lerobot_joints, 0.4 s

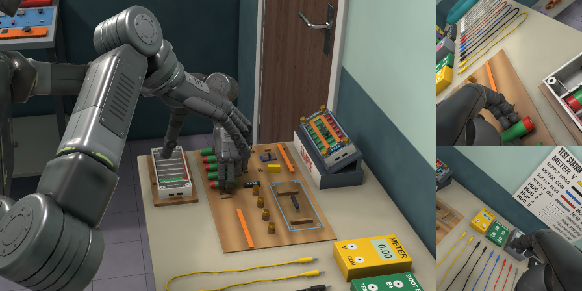R joints 126 56 -76 114 -91 99 -123, 434 -229 358, 0 0 -100, 100 0 0, 96, tips 15 -12 123, 21 106 124, 4 106 125, -13 107 122, -28 104 102. L joints 70 37 -61 74 98 -77 -61, 546 161 19, 0 0 -100, 0 100 0, 22, tips 15 -28 124, 24 -65 125, 6 -65 125, -10 -40 66, -21 -39 59. Torso joints 217. Base. Camera 300 -1028 856, 16 84 -52, 98 -19 0
{"right_j1.pos": 126.1, "right_j2.pos": 56.2, "right_j3.pos": -75.9, "right_j4.pos": 114.2, "right_j5.pos": -90.7, "right_j6.pos": 98.7, "right_j7.pos": -122.6, "right_grip.pos": 100, "right_thumb_x.pos": 15.0, "right_thumb_y.pos": -12.0, "right_thumb_z.pos": 123.1, "right_index_x.pos": 21.1, "right_index_y.pos": 105.6, "right_index_z.pos": 124.2, "right_middle_x.pos": 4.0, "right_middle_y.pos": 106.2, "right_middle_z.pos": 125.3, "right_ring_x.pos": -12.5, "right_ring_y.pos": 106.7, "right_ring_z.pos": 121.6, "right_little_x.pos": -28.1, "right_little_y.pos": 104.4, "right_little_z.pos": 102.2, "left_j1.pos": 69.9, "left_j2.pos": 36.6, "left_j3.pos": -60.8, "left_j4.pos": 74.3, "left_j5.pos": 98.1, "left_j6.pos": -76.8, "left_j7.pos": -61.2, "left_grip.pos": 23, "left_thumb_x.pos": 15.0, "left_thumb_y.pos": -28.5, "left_thumb_z.pos": 124.0, "left_index_x.pos": 23.9, "left_index_y.pos": -65.5, "left_index_z.pos": 125.1, "left_middle_x.pos": 6.4, "left_middle_y.pos": -65.0, "left_middle_z.pos": 125.1, "left_ring_x.pos": -9.5, "left_ring_y.pos": -40.1, "left_ring_z.pos": 65.6, "left_little_x.pos": -21.5, "left_little_y.pos": -39.2, "left_little_z.pos": 59.5, "t1.pos": 217.4, "forward.pos": 0.0, "left.pos": 0.0, "turn_left.pos": 0.0}

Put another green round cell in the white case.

{"right_j1.pos": 126.1, "right_j2.pos": 56.2, "right_j3.pos": -75.9, "right_j4.pos": 114.2, "right_j5.pos": -90.7, "right_j6.pos": 98.7, "right_j7.pos": -122.6, "right_grip.pos": 100, "right_thumb_x.pos": 14.9, "right_thumb_y.pos": -11.9, "right_thumb_z.pos": 123.1, "right_index_x.pos": 21.1, "right_index_y.pos": 105.6, "right_index_z.pos": 124.3, "right_middle_x.pos": 3.9, "right_middle_y.pos": 106.2, "right_middle_z.pos": 125.3, "right_ring_x.pos": -12.6, "right_ring_y.pos": 106.7, "right_ring_z.pos": 121.6, "right_little_x.pos": -28.2, "right_little_y.pos": 104.3, "right_little_z.pos": 102.2, "left_j1.pos": 69.6, "left_j2.pos": 36.6, "left_j3.pos": -60.8, "left_j4.pos": 74.2, "left_j5.pos": 97.9, "left_j6.pos": -76.5, "left_j7.pos": -61.5, "left_grip.pos": 17, "left_thumb_x.pos": 15.5, "left_thumb_y.pos": -34.0, "left_thumb_z.pos": 123.0, "left_index_x.pos": 23.4, "left_index_y.pos": -63.0, "left_index_z.pos": 124.6, "left_middle_x.pos": 6.4, "left_middle_y.pos": -62.0, "left_middle_z.pos": 124.6, "left_ring_x.pos": -9.5, "left_ring_y.pos": -40.2, "left_ring_z.pos": 65.8, "left_little_x.pos": -21.3, "left_little_y.pos": -39.2, "left_little_z.pos": 59.5, "t1.pos": 217.4, "forward.pos": 0.0, "left.pos": 0.0, "turn_left.pos": 0.0}
